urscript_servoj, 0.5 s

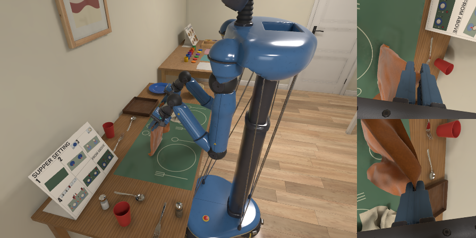R joints -26 -1 143 -15 -106 100, 446 -102 1053, 61 1 -79, 79 12 61, 3. L joints -14 -8 146 -9 -103 -80, 430 160 1036, 58 0 -81, 81 0 58, 10. Torso joints 706. Base. Camera 53 1017 1719, 21 -80 -56, -97 -25 -1
servoj([-0.4491, -0.0261, 2.4900, -0.2653, -1.8447, 1.7437]) # right
rq_move(247) # right
servoj([-0.2500, -0.1341, 2.5471, -0.1494, -1.8034, -1.3997]) # left
rq_move(227) # left
set_torso([0.706])
set_base([0.000, 0.000, 0.0000])

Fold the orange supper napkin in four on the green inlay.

servoj([-0.3877, 0.0483, 2.4161, -0.2446, -1.7922, 1.7392]) # right
rq_move(255) # right
servoj([-0.1962, 0.0069, 2.4936, -0.1270, -1.8264, -1.4491]) # left
rq_move(239) # left
